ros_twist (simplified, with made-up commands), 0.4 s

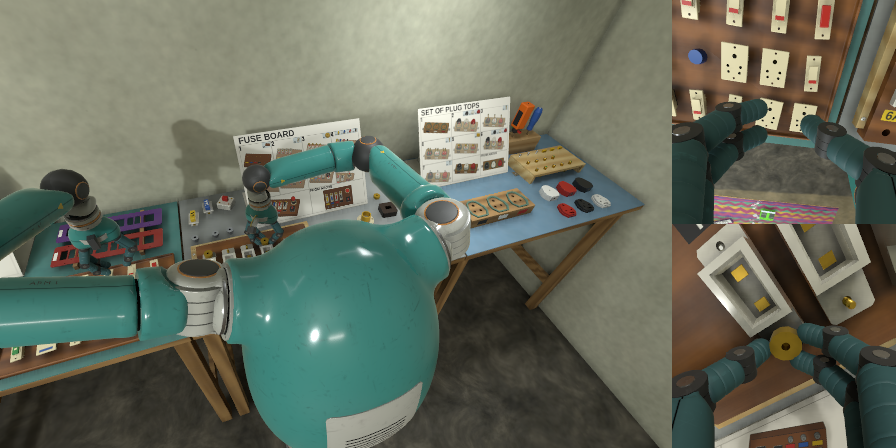R 370 74 59, 1 -1 -100, 51 86 0, 16, tips 0 -18 145, 12 18 147, -12 12 146. L 298 436 173, 1 0 -100, 9 -100 0, 25, tips 0 22 145, 12 -21 146, -12 -21 146. Base. Camera -331 162 856, 63 -28 -72, -35 -93 6

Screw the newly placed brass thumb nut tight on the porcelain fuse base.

right_twist: {linear: {x: 0.000, y: 0.001, z: 0.002}, angular: {x: 0.01, y: 0.00, z: 0.54}}
right_gripper: {position: 0.022}
right_thumb: {thumb_x: 0.000, thumb_y: -0.006, thumb_z: -0.002}
right_index: {index_x: 0.000, index_y: 0.007, index_z: 0.001}
right_middle: {middle_x: 0.000, middle_y: 0.009, middle_z: -0.002}
left_twist: {linear: {x: 0.000, y: 0.000, z: 0.000}, angular: {x: 0.00, y: 0.00, z: 0.00}}
left_gripper: {position: 0.025}
left_thumb: {thumb_x: 0.000, thumb_y: 0.000, thumb_z: 0.000}
left_index: {index_x: 0.000, index_y: 0.000, index_z: 0.000}
left_middle: {middle_x: 0.000, middle_y: 0.000, middle_z: 0.000}
cmd_vel: {linear: {x: 0.000, y: 0.000}, angular: {z: 0.000}}
